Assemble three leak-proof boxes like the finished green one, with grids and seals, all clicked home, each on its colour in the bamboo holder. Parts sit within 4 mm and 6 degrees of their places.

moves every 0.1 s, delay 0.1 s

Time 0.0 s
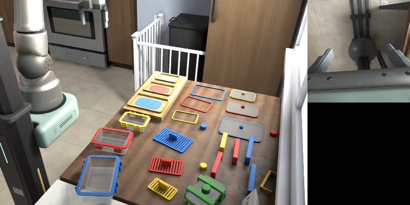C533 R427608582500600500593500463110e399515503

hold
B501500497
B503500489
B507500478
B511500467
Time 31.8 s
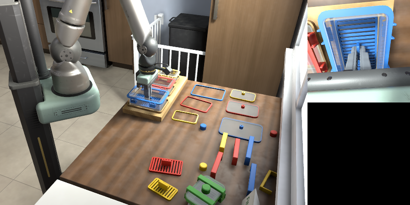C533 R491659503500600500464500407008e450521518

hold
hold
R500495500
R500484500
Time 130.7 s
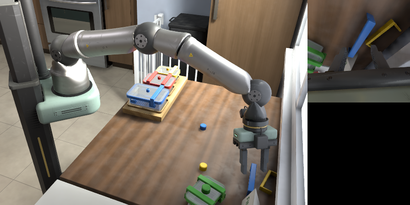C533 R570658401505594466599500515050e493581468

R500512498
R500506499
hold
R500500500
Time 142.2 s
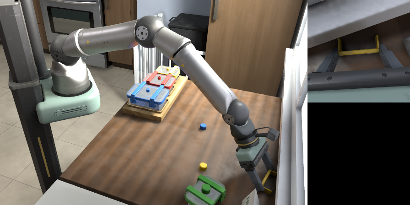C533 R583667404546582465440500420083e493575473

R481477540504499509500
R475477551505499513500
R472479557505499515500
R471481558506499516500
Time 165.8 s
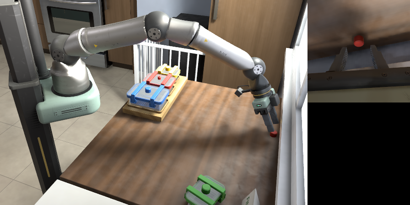C533 R607661461541587472557500582048e499578487

R500500500
hold
R500502500
R501507499
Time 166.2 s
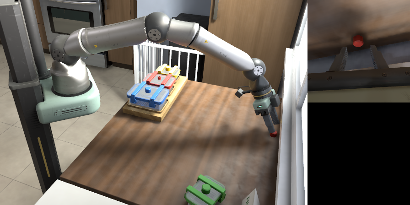C533 R607661460541587472556500583048e499577487

R503513498
R503515498
R503512498
R501507499
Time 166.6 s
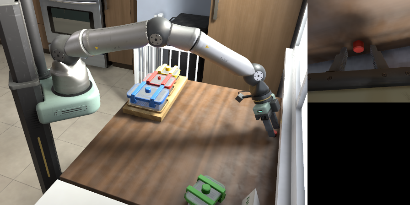C533 R608667460541587472556500583048e501583487

hold
hold
R500500500500500499460
R500500500500500499460
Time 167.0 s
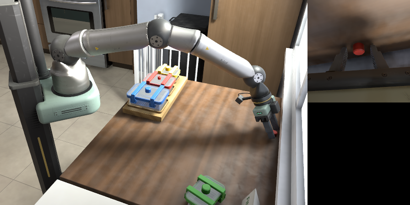C533 R608668460542586472556500583046e501583487

R500500500500500500460
R501500500500500500477
hold
R500500500
hold
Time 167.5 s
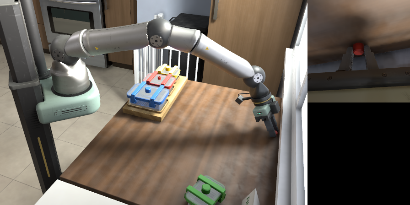C533 R609668459542586472556500583023e501583487

hold
R498491502
R494481507
R482475518
R469476528
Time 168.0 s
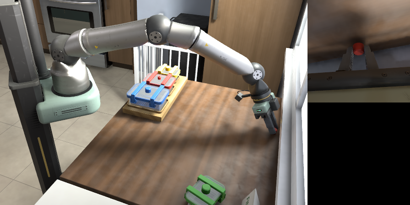C533 R606662462542586472556499583023e498573489

R458477534500501501500
R451480536
R448482537e470450534
R447484536e469456535
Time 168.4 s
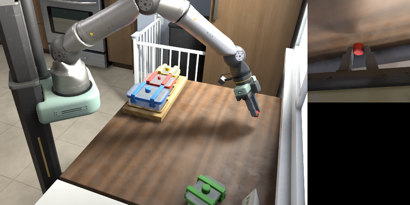C533 R587652477542586472557499582023e486548501

R447486536500501501500e467462532
R446487536e465466531
R446488536e464470529
R446489536499501501500e463473527
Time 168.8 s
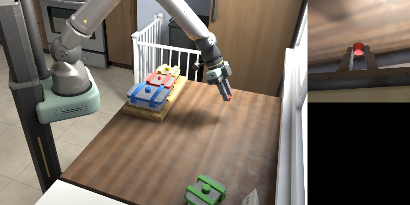C533 R563646493542586471557499582023e470532516

R446491536e462476525
R446492536500501501500e461479521
R445493536500501501500
R445493535
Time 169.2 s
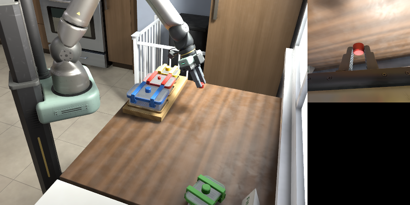C533 R539642509542586471558499581023e452523525

R445495535500501501500
R446497535
R450500532
R458504527499501500500
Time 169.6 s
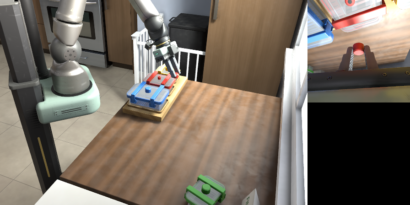C533 R514640524541586471559499581023e436517526

R472507519
R484508511
R493506505500500501500
hold
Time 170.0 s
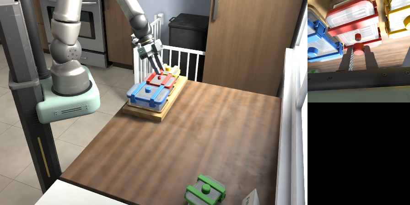C533 R503642531541586470560500580023e434517528

hold
hold
R501507500
R501514500
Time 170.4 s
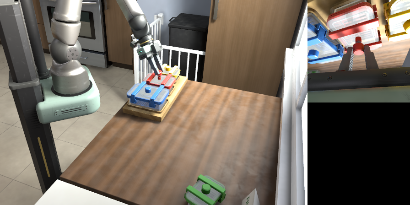C533 R503643532540586470560500580023e435517529

R501516500
R500514500
R500508500
hold
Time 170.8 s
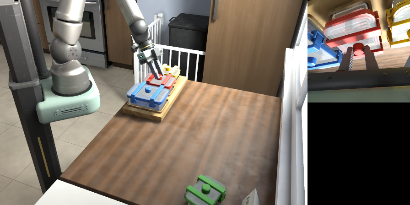C533 R503648531541586469560500580023e438519532

R500501500
R499497500
R499496500
hold
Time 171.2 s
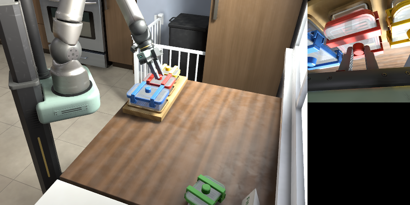C533 R503648531541586470560500580023e438519532

hold
hold
R501500500
R501502500500500500515
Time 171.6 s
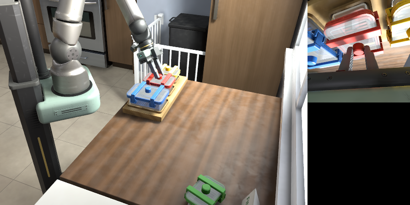C533 R503647531540586470559500580023e438519531

hold
hold
hold
R500499501
R498490502
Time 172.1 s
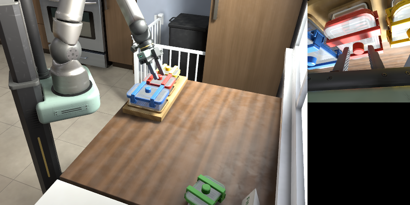C533 R504648531540586470560500580038e438519532

R496478503500500500532
R494463504
R494452505
R494448505
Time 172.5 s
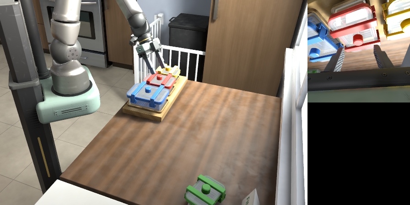C533 R502638533541586470560500580070e430515524

R494452504
R496464503
R498478502
R499490501
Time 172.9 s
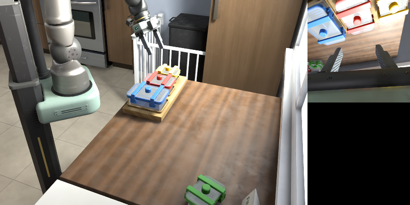C533 R499616535541586470559500580070e414513511

hold
hold
hold
hold
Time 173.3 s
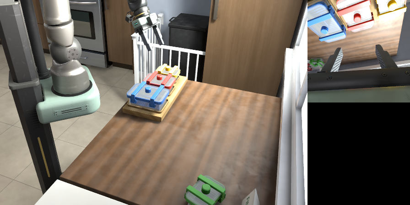C533 R499615535540586470560500580070e414513511

hold
hold
hold
hold
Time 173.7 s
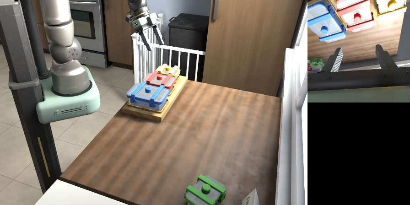C533 R499615535540586470560500580070e414513511

hold
hold
hold
hold
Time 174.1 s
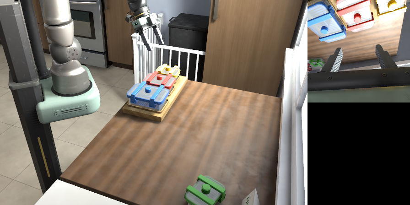C533 R499615535540586470560500580070e414513511

done
